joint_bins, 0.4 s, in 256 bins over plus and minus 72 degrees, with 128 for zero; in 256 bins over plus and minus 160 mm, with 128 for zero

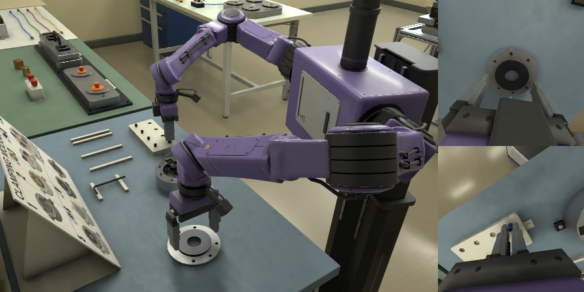R joints 117 64 57 113 -55 -93 72, 464 -287 45, 0 0 -100, 0 100 0, 11. L joints 122 37 50 109 -49 -77 10, 472 156 45, 1 0 -100, -95 -33 -1, 92. Torso joints 706. Base. Camera 593 786 680, -22 -82 -53, -97 25 2

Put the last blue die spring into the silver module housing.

136 116 130 129 141 124 139 0 128 128 128 128 128 128 128 249 128 128 128 128
